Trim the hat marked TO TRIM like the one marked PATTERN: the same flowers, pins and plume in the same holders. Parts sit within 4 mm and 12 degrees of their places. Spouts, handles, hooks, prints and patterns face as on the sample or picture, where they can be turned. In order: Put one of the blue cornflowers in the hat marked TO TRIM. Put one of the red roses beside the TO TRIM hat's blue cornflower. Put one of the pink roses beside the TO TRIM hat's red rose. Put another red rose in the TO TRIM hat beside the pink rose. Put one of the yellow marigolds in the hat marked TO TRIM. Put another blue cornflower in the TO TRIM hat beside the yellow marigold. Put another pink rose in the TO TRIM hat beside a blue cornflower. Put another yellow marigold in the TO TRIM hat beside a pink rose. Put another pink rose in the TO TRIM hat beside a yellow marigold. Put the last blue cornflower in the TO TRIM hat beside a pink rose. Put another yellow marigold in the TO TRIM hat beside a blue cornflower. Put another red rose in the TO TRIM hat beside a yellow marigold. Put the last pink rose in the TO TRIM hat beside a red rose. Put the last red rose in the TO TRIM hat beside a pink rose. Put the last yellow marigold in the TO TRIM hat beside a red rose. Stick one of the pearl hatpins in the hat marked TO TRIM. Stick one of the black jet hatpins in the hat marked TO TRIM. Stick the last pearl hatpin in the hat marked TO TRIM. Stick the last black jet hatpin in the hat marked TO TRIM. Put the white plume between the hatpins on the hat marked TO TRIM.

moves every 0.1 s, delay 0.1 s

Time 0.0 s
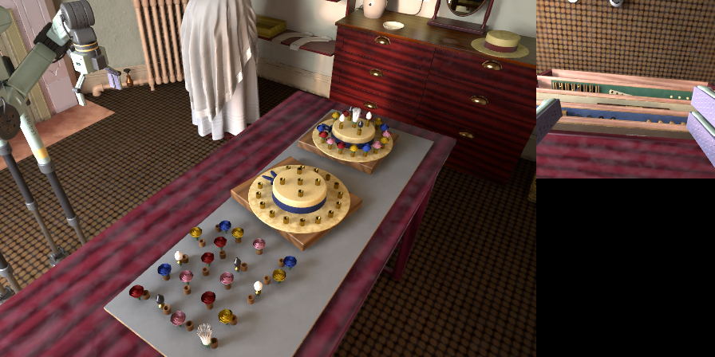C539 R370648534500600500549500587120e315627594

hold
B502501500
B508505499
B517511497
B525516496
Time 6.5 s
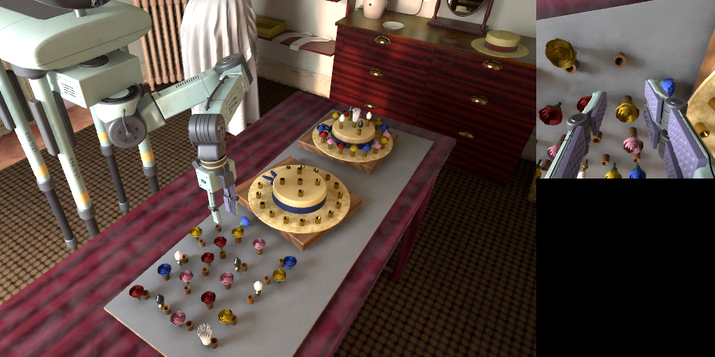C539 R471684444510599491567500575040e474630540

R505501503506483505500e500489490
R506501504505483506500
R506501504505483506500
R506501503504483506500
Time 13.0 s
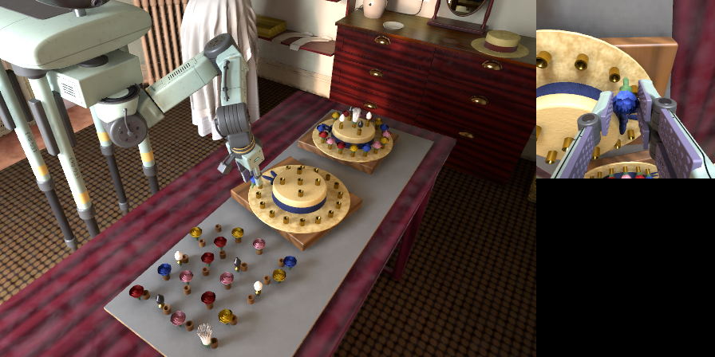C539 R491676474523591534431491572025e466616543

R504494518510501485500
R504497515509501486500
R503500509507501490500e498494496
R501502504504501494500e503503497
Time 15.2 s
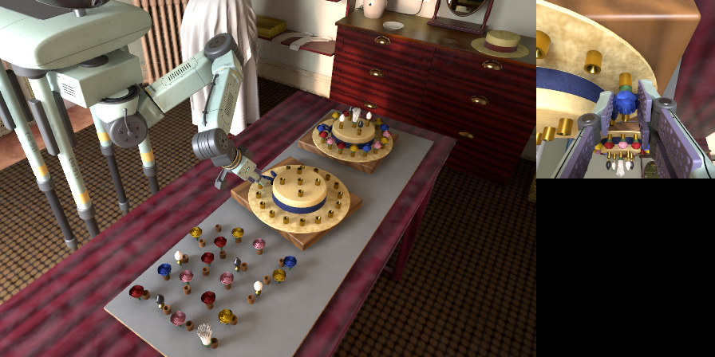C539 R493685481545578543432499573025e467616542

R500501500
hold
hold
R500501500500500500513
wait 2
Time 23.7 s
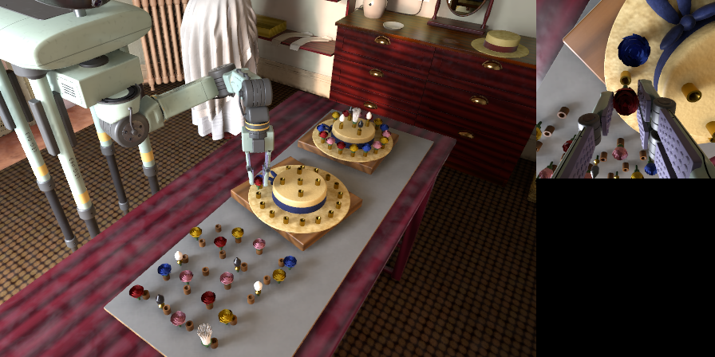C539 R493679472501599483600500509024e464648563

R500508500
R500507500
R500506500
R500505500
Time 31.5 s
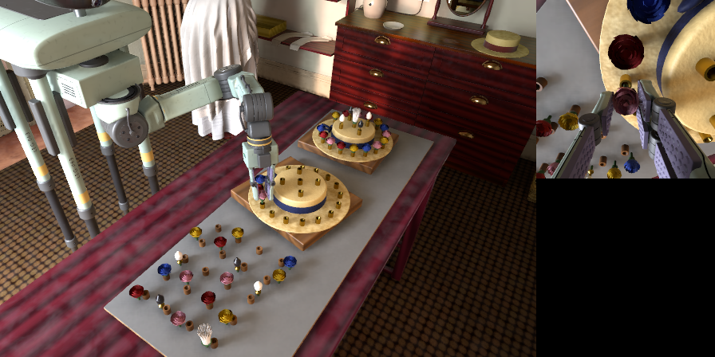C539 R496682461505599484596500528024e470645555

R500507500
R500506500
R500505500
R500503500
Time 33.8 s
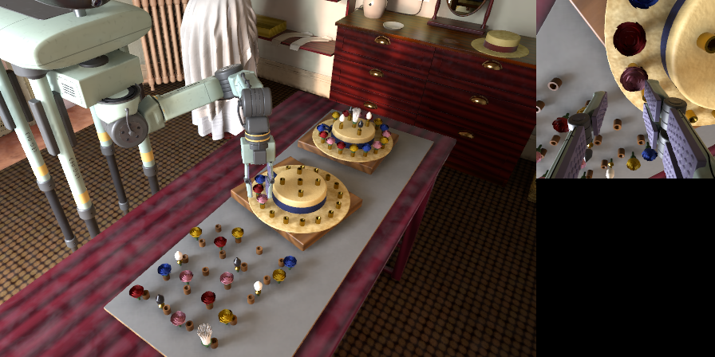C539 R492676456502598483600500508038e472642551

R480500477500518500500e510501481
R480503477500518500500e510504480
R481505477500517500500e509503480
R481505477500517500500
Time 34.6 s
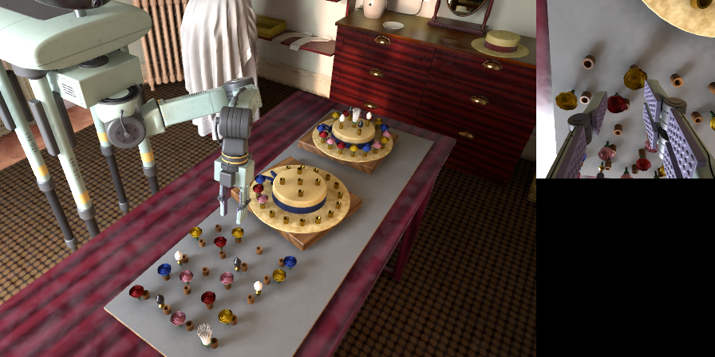C539 R476679437493599485591500459038e479645535

R484508482500517500500e505502480
R486508485500517500500
R491508489500514500500
R495506494499509500500
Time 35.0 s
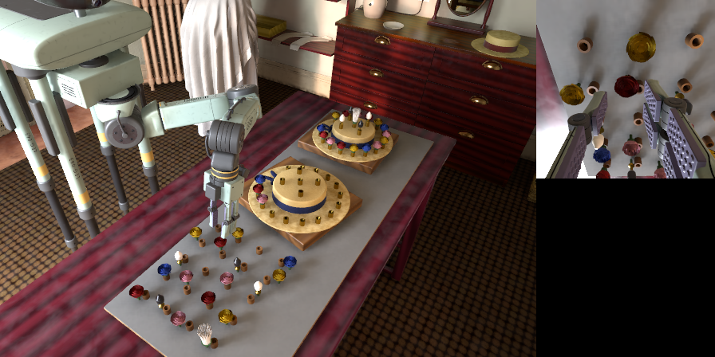C539 R470683430489599487578500438038e482647525

R498504498499505500500
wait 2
R500500500
hold
R500503500
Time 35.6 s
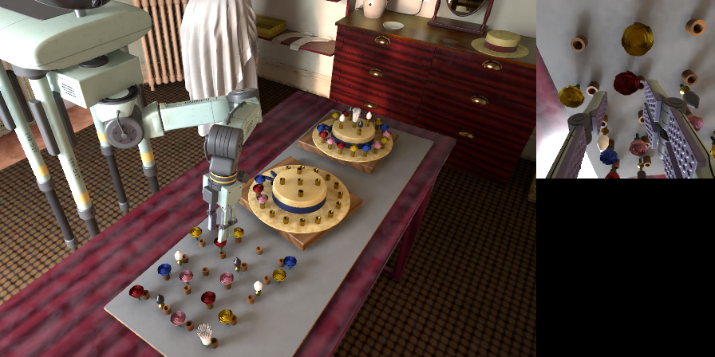C539 R469684429489599487574500433038e482648523

R501509500
R501514500
R501517500
R500515500e500506502
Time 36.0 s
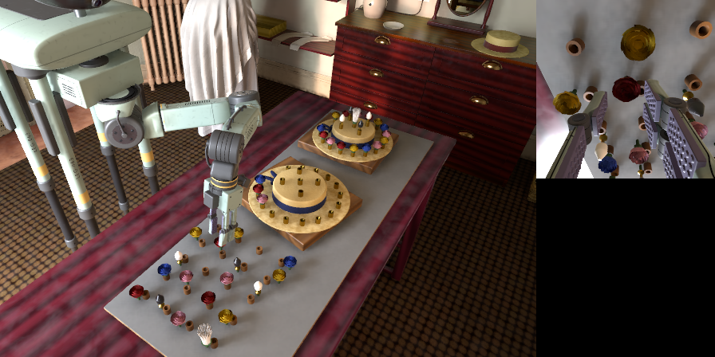C539 R470690429489599487574500433038e482652524

R500512500e500504501
R500508500e500503501
R500505500e500502501
R500503500
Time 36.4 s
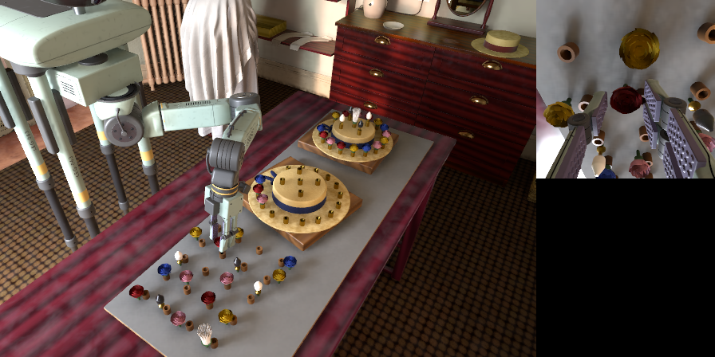C539 R470694429489599487574500433038e482653525

hold
hold
R500500500500500500484
hold
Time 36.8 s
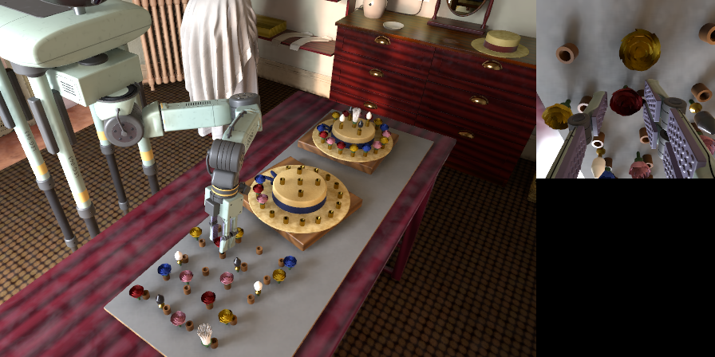C539 R470694429489599487574500433038e482653525

hold
hold
hold
hold
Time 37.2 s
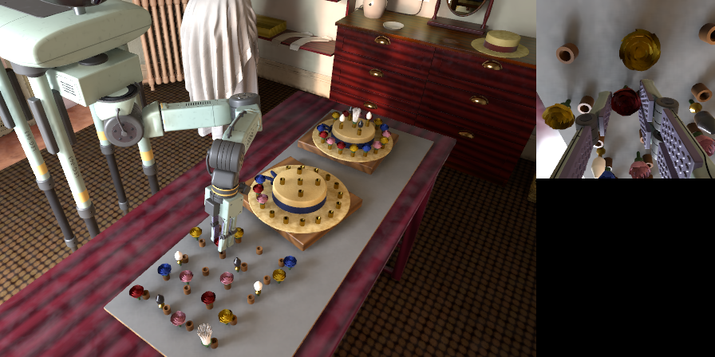C539 R470694429489599487574500433027e482653525

hold
hold
R500497500500500500494
R500493500
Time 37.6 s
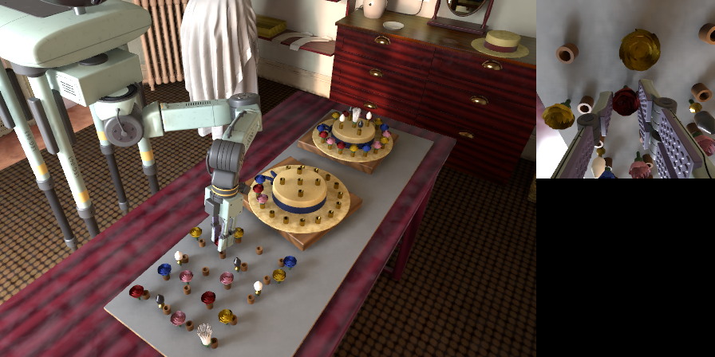C539 R470694429489599487574500433026e482653525

R500486500500504500500
R502480501500508500500
R508477505501512500500
R514477509501516500500e499487502
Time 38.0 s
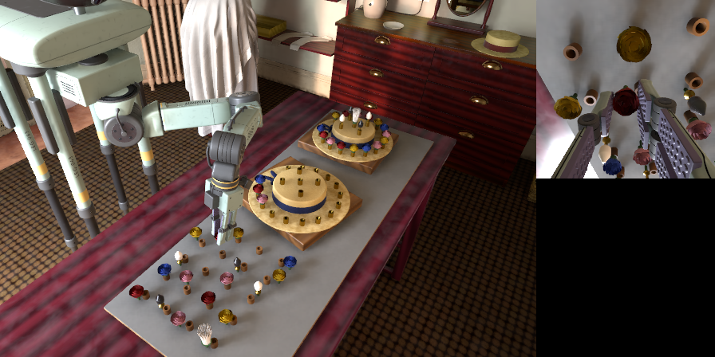C539 R471686430487599489566500425025e483650523

R519480512500518500500e497480508
R521485514500518500500e496480511
R523488515500518500500e495479511
R524490516500518500500e495481510
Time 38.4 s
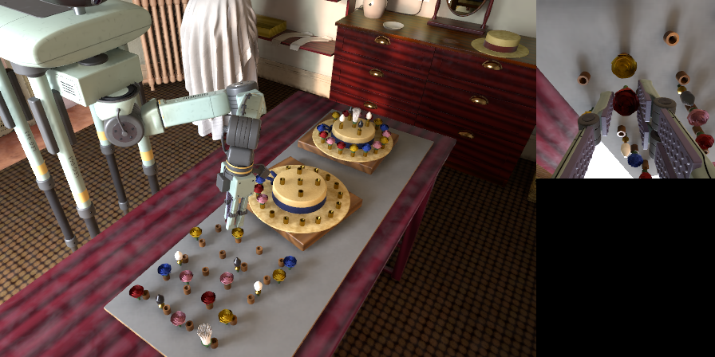C539 R478679435485599492546500411025e481644526

R524491517500517500500e494479510
R525492517500518499500e495483507
R525493517500518499500e494482507
R526494516500518500500e495484504
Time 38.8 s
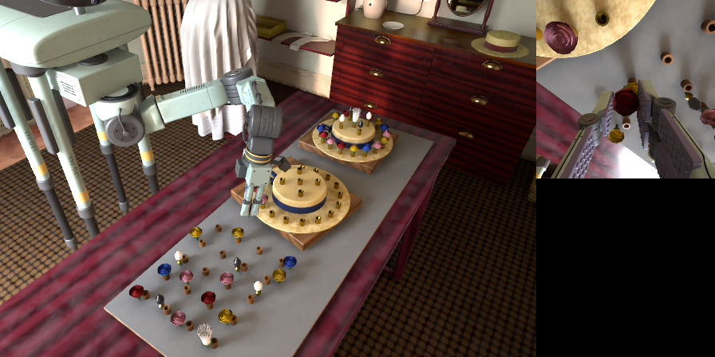C539 R490675443483599497518500402025e478634531

R525494516500518500500
R524496516500518499500e499495500
R520499514501517499500e497489500
R515500510501516500500e498492499
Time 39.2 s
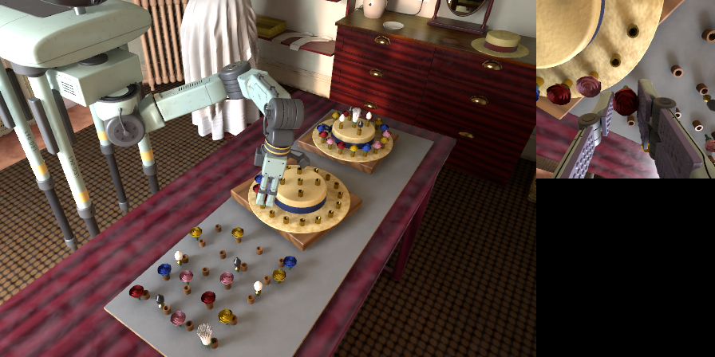C539 R501673450483599502492500400025e477630531

R510502506500512500500e500500499
R506504503500508500500e501503499
R502503501
R500501500
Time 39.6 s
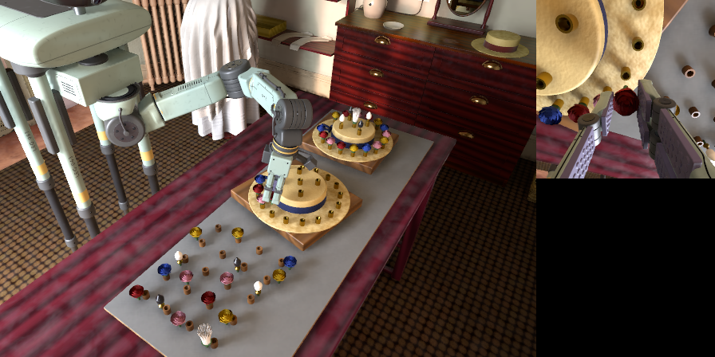C539 R504674452483598504479500402025e477630531

hold
hold
R500506500
R500512500
R500515500
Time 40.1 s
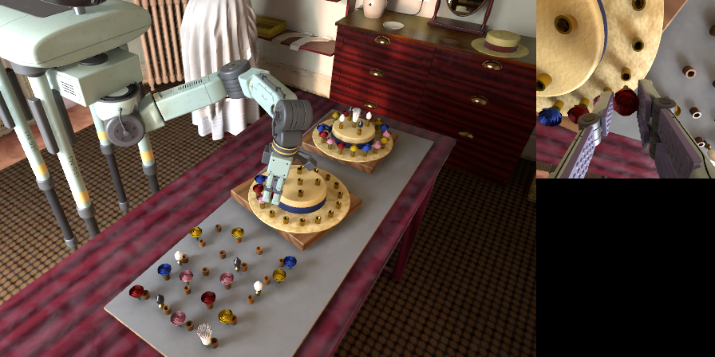C539 R503676452483599504479500402025e478632531

R500514500
R500510500
R500508500
R500507500
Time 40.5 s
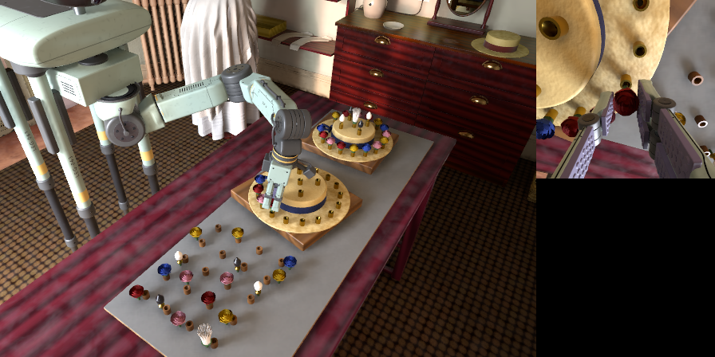C539 R503681452483599504479500402025e478634532

R500507500e499499502
R500506500e499499502
R500504500
R500503500
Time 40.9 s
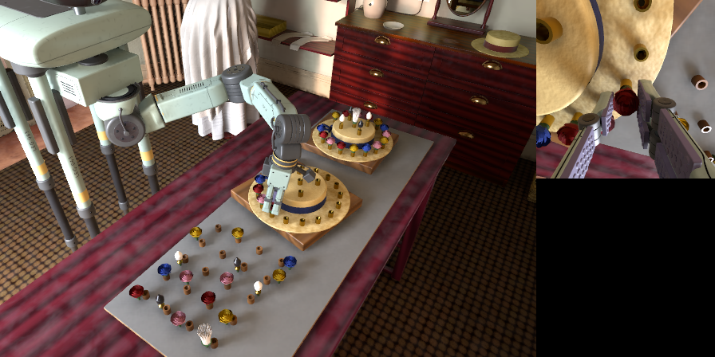C539 R503684452483599504479500402025e478635532

R500503500
hold
hold
R500501500500500500514
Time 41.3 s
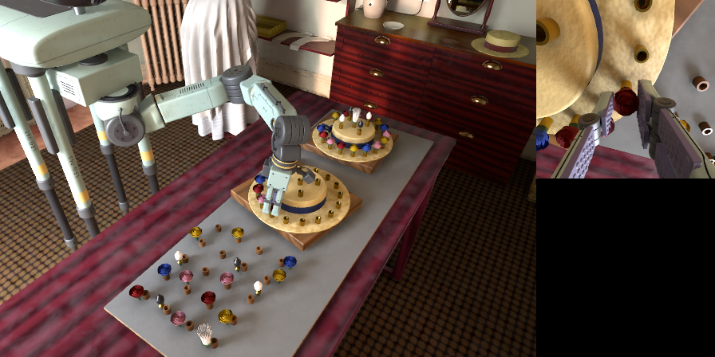C539 R503685452483599504479500402025e478636532

hold
hold
hold
hold
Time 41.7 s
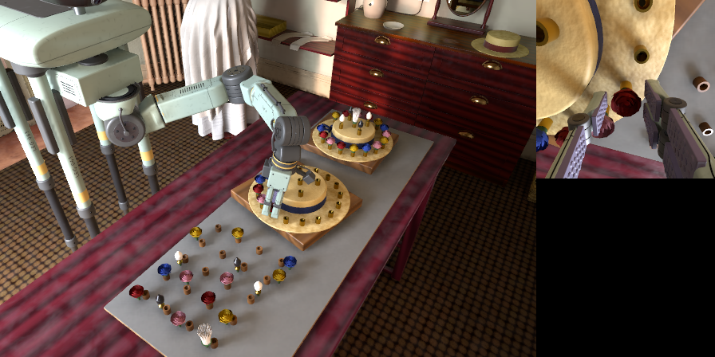C539 R503685452483599504479500402039e478636532

hold
R500497500
R500493500
R498485499
R495476496
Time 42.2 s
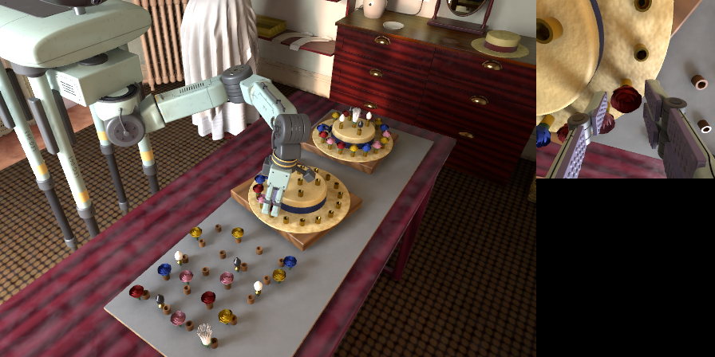C539 R503683452483599504479500402039e478635532

R485478490e498487494
R472491481e500490490
R465503476500499500500e502497489
R463510476e503501488
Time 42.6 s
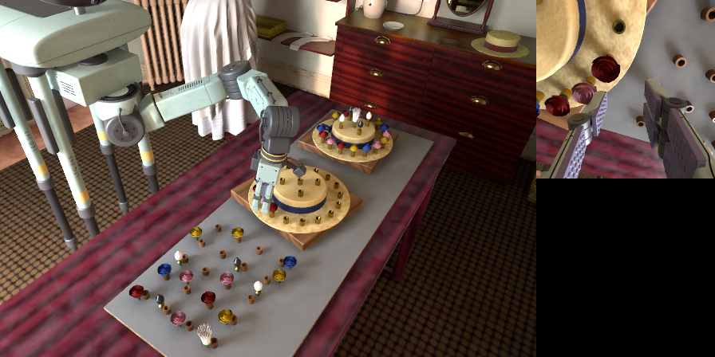C539 R493677445484599504480500402039e478631528

R467513479e503503488
R475513483500499500500e503503490
R482512487e503504492
R490510494e502505497
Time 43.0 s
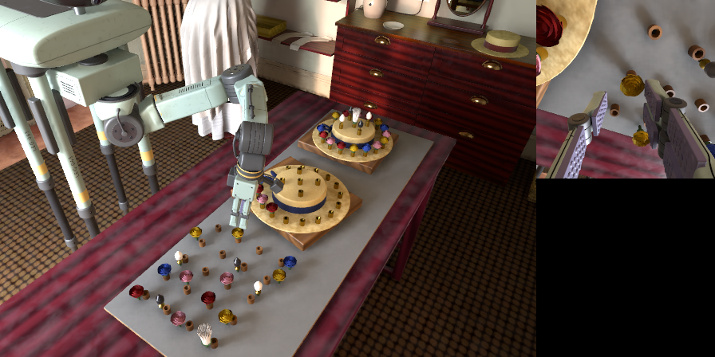C539 R482682437484599504480501402039e479631524

R495508497e501504499
hold
R500500500
hold
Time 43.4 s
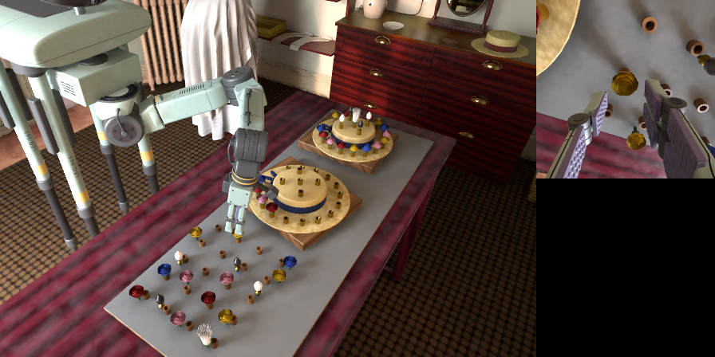C539 R480684436484599504481500402039e480633523

hold
hold
R500506501
R500513501
R500516501
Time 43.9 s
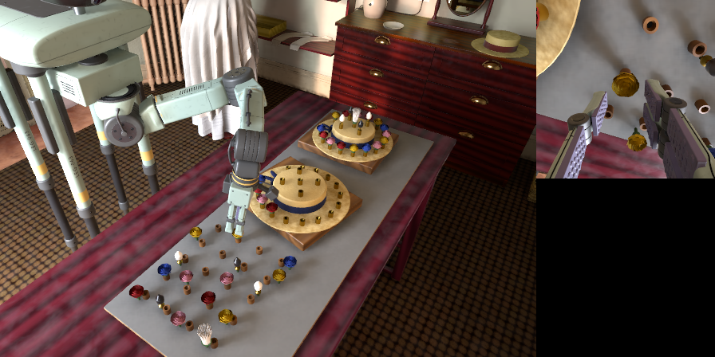C539 R480687436484599504481500402039e480634524

R500516500
R500514500e501505500
R500510500e500501501
R500506500500499500500
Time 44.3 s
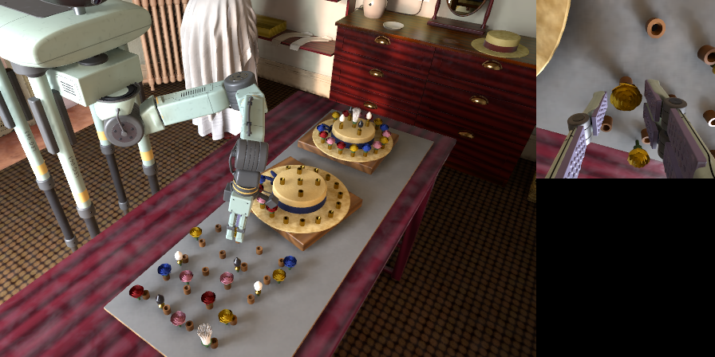C539 R480692436484599504481500402039e481637524

R500504500
hold
hold
R500500500500500500483
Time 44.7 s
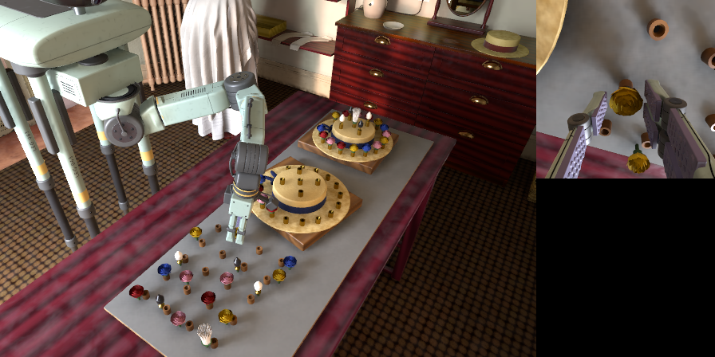C539 R480694436484599503481500402039e481637524

hold
hold
hold
hold
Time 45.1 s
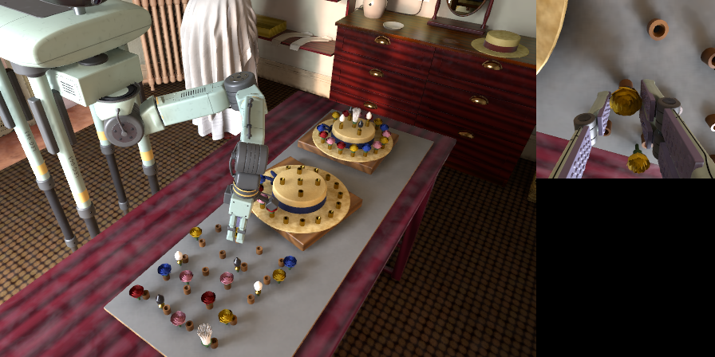C539 R480694436484599503481500402029e481637524

hold
hold
hold
R500495500500500500494
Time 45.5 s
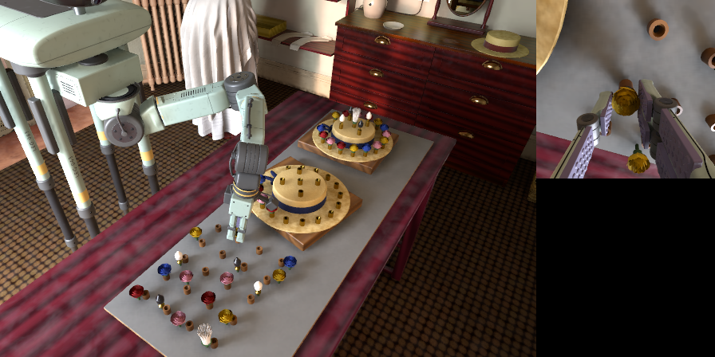C539 R480694436484599503481500402026e481637524

R501487500
R507477502
R515470504e497487500
R528470508e497488501
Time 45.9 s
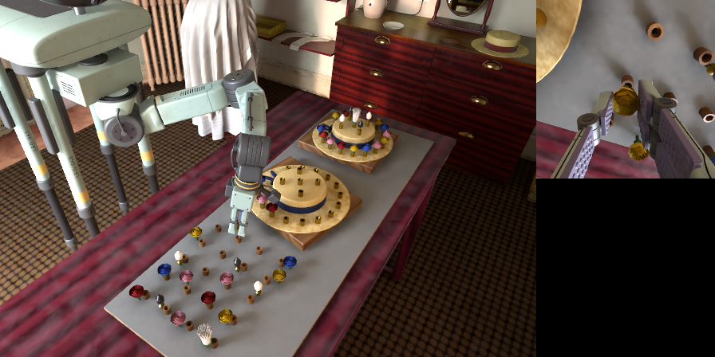C539 R482687437484599503482500402026e480635524

R540475512e497490502
R546481514e498493500
R546485513e499496497
R541490511e500498494
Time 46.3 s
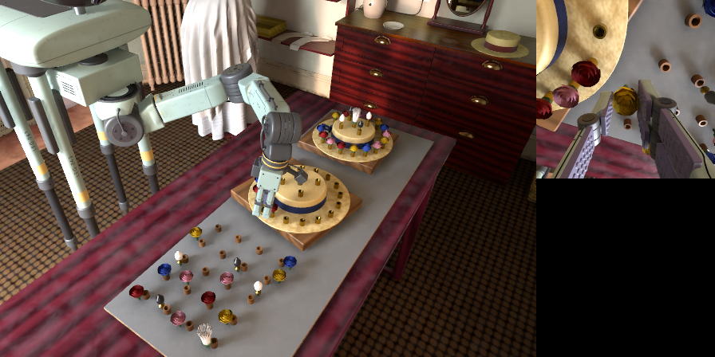C539 R500676442483598503482500402025e479631524

R532495509e501499494
R521499506
R513503504
hold
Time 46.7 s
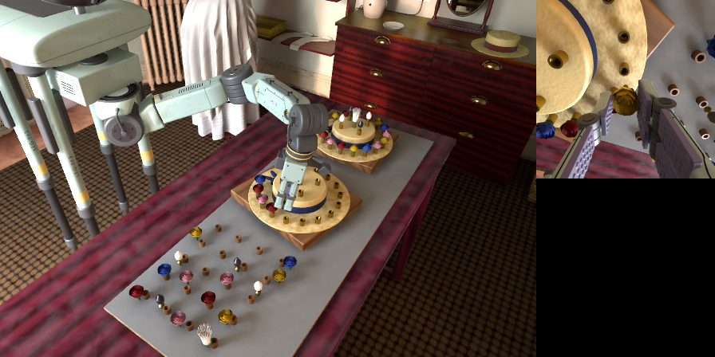C539 R512674446483599503481500402025e480631522

hold
hold
R500507499
R500513499
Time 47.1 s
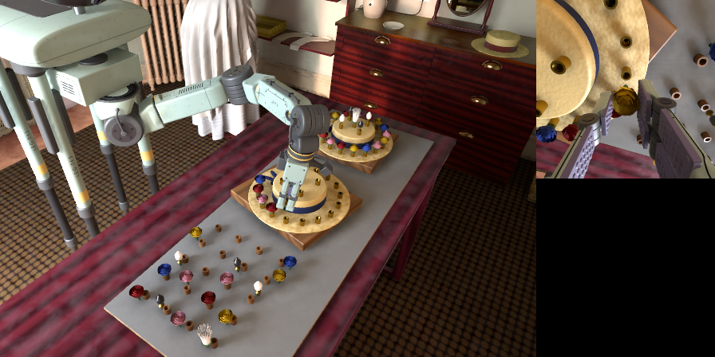C539 R513675446484599503481500402025e480631522

R500515500
R500514500
R500511500
R500509500
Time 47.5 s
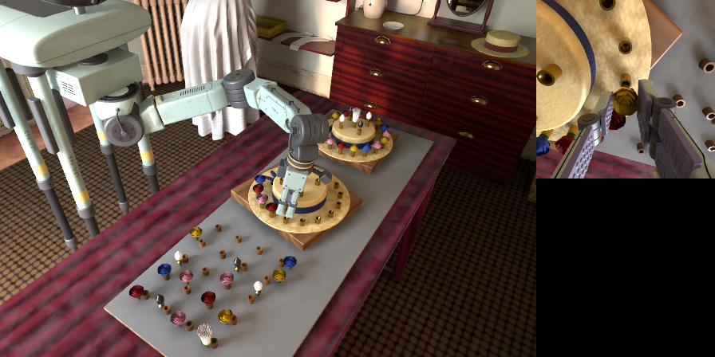C539 R513682446483599504481500402025e481635523

R500507500e500501501
R500506500e499499502
R500505500
R500504501
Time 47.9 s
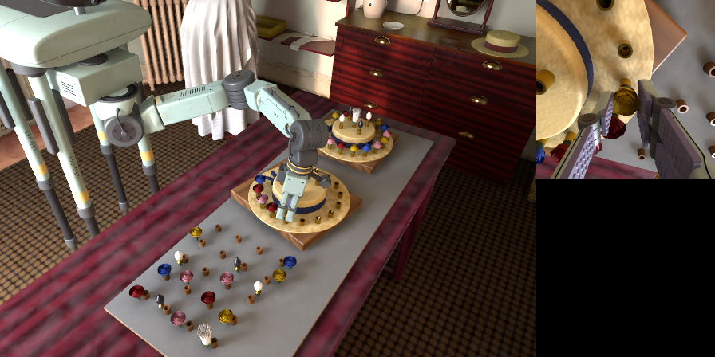C539 R513684446484599503481500402025e481636523

R500504500
R500503500
hold
hold
R500501500500500500513
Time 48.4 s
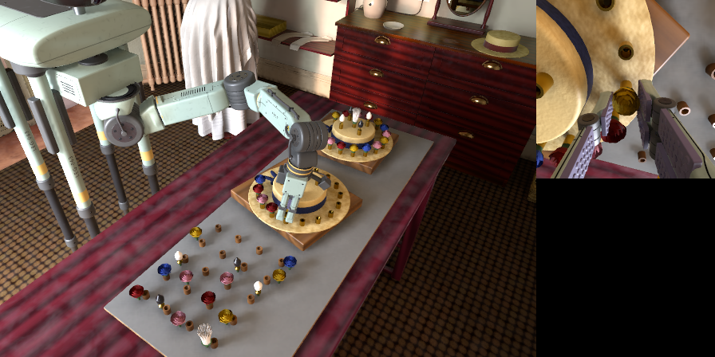C539 R513685446484599503482500402025e481636523

hold
hold
hold
hold
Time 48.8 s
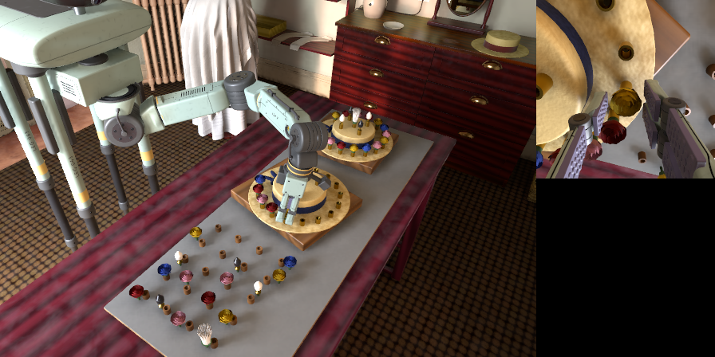C539 R513686446484599503482500402038e481636523

hold
R500498500
R500495500
R500490500500499500500
R500484499500495500500
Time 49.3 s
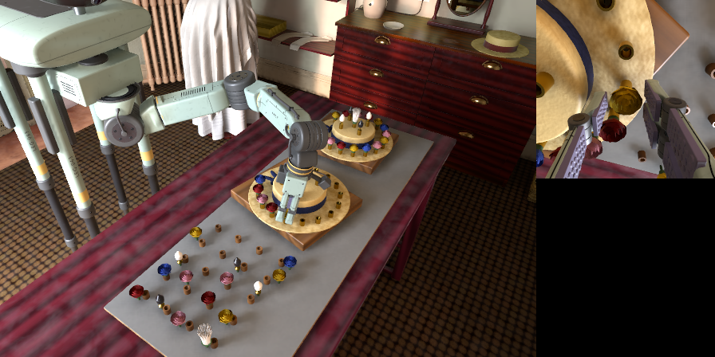C539 R513685446484599503482500402038e481636523

R500481494500490500500
R500482486500486500500e499489489
R500489478500484500500e500491483
R501496473500484500500e501496480
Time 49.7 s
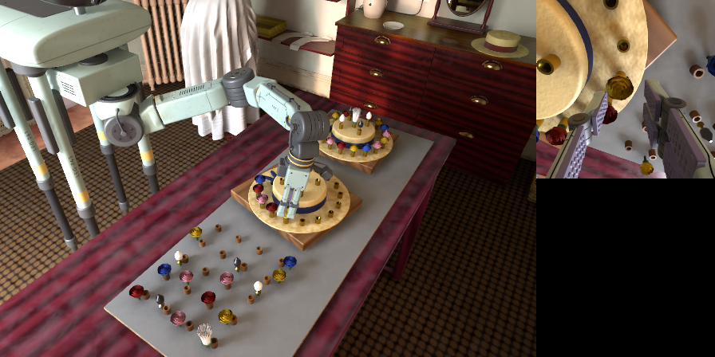C539 R513677442483599501498500400038e480631519

R501502471500483500500e501499479
R501505471500483500500e501501479
R501506471500483500500e500502481
R501506472499484500500e501502481
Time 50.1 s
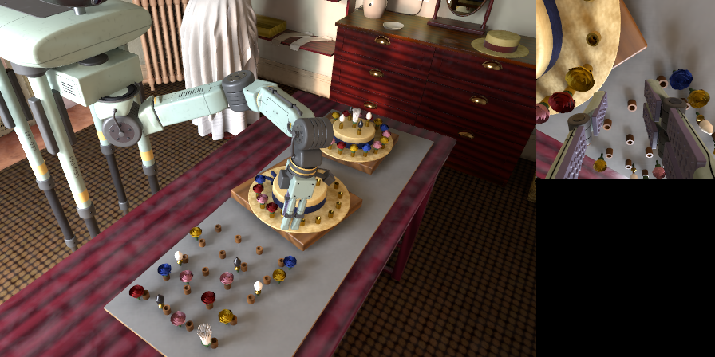C539 R513678430483599497524501403038e481631509

R501507473499484500500e501504481
R501509473500483500500e500504480
R501510476500483499500e499501485
R500509481500484499500
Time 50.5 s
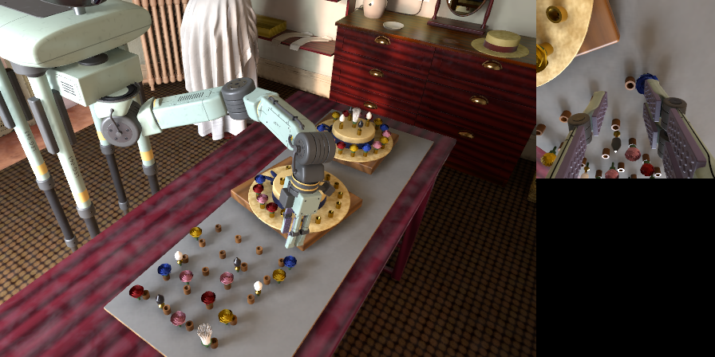C539 R514681418484599493547501412038e481633501

R500507487499486500500
R501506493499491500500
R500504497500495500500
hold
